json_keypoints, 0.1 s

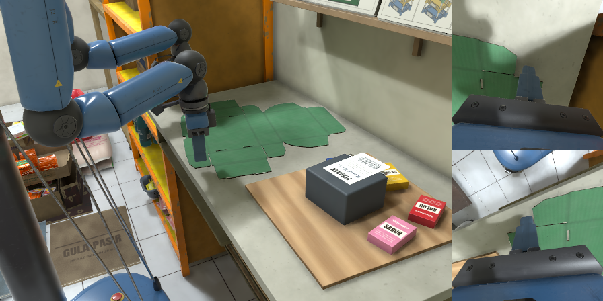R 333 -154 912, -1 -4 -100, 35 94 -4, 0. L 470 209 911, 1 3 -100, 34 94 3, 0. Base. Camera -18 -949 1401, 41 77 -48, 86 -50 -6
{"right": {"points": [334.3, -149.4, 1031.7, 329.4, -163.0, 912.2, 336.3, -144.3, 911.4]}, "left": {"points": [468.6, 206.4, 1031.2, 473.3, 218.8, 911.5, 466.4, 200.0, 910.9]}, "base": [0.0, 0.0, 0.000]}

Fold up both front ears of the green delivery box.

{"right": {"points": [333.8, -151.4, 1014.5, 328.8, -164.9, 894.9, 335.8, -146.1, 894.2]}, "left": {"points": [468.1, 204.5, 1013.9, 472.7, 216.9, 894.2, 465.8, 198.2, 893.7]}, "base": [0.1, 0.0, 0.000]}
